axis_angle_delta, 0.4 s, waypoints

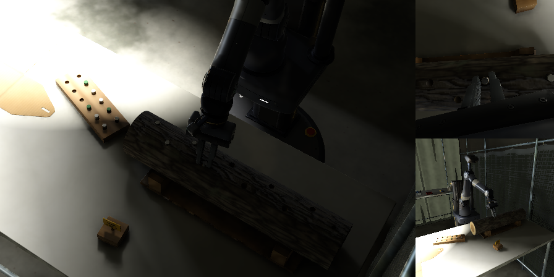R 577 121 169, 33 8 -94, 23 -97 0, 18. Base. Camera 1346 561 1519, -50 -28 -82, -55 84 5

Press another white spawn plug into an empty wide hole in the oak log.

position: 0.3 0.0 0.4; gripper: 0.0
